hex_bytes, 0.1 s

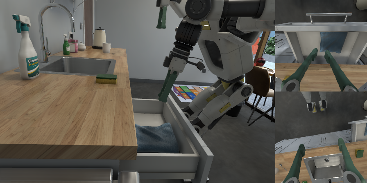R 150 -29 1185, 0 100 0, 8 0 -100, 124. L 121 240 628, -22 97 1, -9 -1 -100, 27. Camera 1164, 3 34 94, 100 -8 0

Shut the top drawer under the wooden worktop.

8018018008008007FF0009107E77D17E778D7A7CD9
